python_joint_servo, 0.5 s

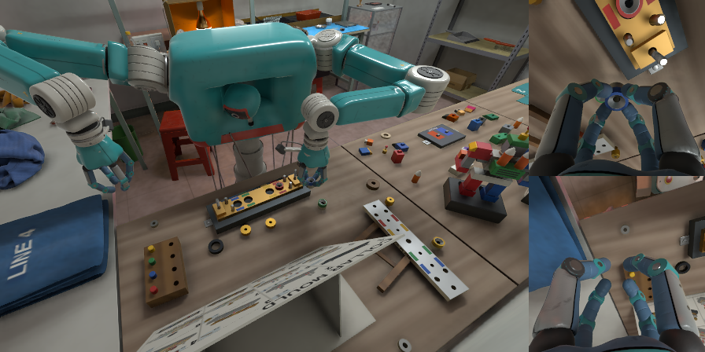R joints 126 104 -121 135 105 -78 8, 308 -376 184, 0 0 -100, 78 63 0, 24, tips 0 -18 123, 19 0 123, 0 19 123, -19 0 123. L joints 78 42 -71 120 -96 91 -65, 355 106 88, 0 1 -100, -93 -37 0, 19, tips 0 16 122, 16 0 122, 0 -17 122, -17 0 122. Torso joints 383. Base. Camera 804 -151 576, -71 19 -68, 29 96 -3
right.servo_j([2.198, 1.817, -2.104, 2.356, 1.831, -1.361, 0.148])
right.gripper.move(0.024)
right.move_thumb(0.000, -0.018, 0.123)
right.move_index(0.019, 0.000, 0.123)
right.move_middle(0.000, 0.019, 0.123)
right.move_ring(-0.019, 0.000, 0.123)
left.servo_j([1.369, 0.735, -1.241, 2.096, -1.674, 1.580, -1.137])
left.gripper.move(0.019)
left.move_thumb(0.000, 0.016, 0.122)
left.move_index(0.016, 0.000, 0.122)
left.move_middle(0.000, -0.017, 0.122)
left.move_ring(-0.017, 0.000, 0.122)
torso.move(0.383)
base.move(0.000, 0.000, 0.000)

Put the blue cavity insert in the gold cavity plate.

right.servo_j([2.198, 1.817, -2.104, 2.355, 1.832, -1.360, 0.147])
right.gripper.move(0.025)
right.move_middle(0.000, 0.018, 0.123)
left.servo_j([1.494, 0.342, -1.266, 1.776, -1.674, 1.598, -1.053])
left.gripper.move(0.004)
left.move_thumb(0.000, 0.002, 0.114)
left.move_index(-0.004, 0.000, 0.110)
left.move_middle(0.000, 0.003, 0.110)
left.move_ring(0.004, 0.000, 0.110)
